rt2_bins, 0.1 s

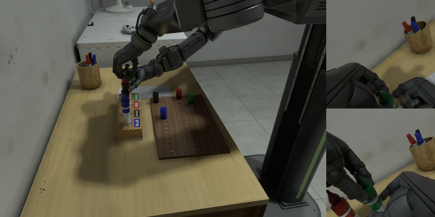R 563 -38 828, 47 82 -34, 87 -50 0, 8, tips 13 25 104, 13 52 106, 6 38 53, -8 36 47, -19 35 43. L 563 -37 872, 0 -12 -99, -100 4 0, 18, tips 13 -21 105, 20 -52 106, 5 -51 106, -8 -34 55, -18 -33 50. Base. Camera 555 682 1195, -13 -83 -54, -99 16 -1

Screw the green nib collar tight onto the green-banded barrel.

0 128 128 128 128 128 128 255 128 128 128 128 128 128 128 128 128 128 128 128 128 128 128 128 128 128 133 125 87 250 128 125 127 127 133 127 128 125 127 128 128 128 128 128 128 128 128 128
